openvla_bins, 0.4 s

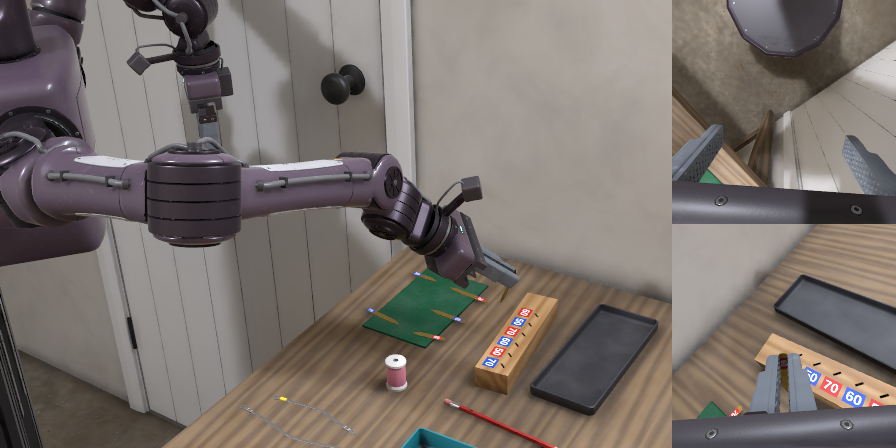R 239 71 1331, 80 44 41, 9 58 -81, 7. L -194 -123 1459, 7 88 47, -23 -45 86, 110. Camera 808, -7 -88 -47

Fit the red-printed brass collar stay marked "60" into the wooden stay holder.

150 133 125 114 134 59 0 128 128 128 128 128 128 255
